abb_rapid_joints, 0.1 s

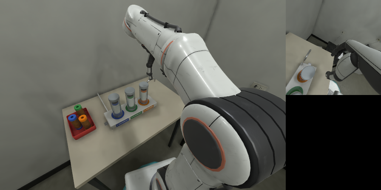R joints -4 -6 92 -72 110 47, 508 -100 287, -1 1 -100, 16 -99 -1, 75, tips 21 18 177, 34 115 178, 9 115 177, -14 58 94, -30 55 84. Torso joints 315. Camera 21 133 609, 72 -21 -67, -28 -96 0
MoveAbsJ [-3.7,-6.0,92.0,-71.9,109.9,47.3], vmax, fine, tool0;
g_MoveTo 75.1;
Set_thumb [21.4,18.3,176.7];
Set_index [33.9,114.7,177.9];
Set_middle [8.6,114.5,177.4];
Set_ring [-13.8,57.5,93.6];
Set_little [-30.2,55.5,84.2];
Set_torso [315.2];

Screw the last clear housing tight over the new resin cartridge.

Stop;
